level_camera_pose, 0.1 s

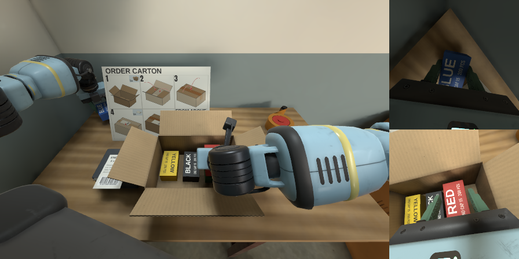R 61 366 273, -1 72 69, 100 0 1, 64. L -450 403 574, -8 98 19, 82 -5 57, 55. Base. Camera 465, 0 69 72, 100 0 0
R515591318499572569600500501064 L387601394492598519582495557055 B500500500

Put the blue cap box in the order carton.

R516579316499572569600500501076 L386587395490597521582497557051
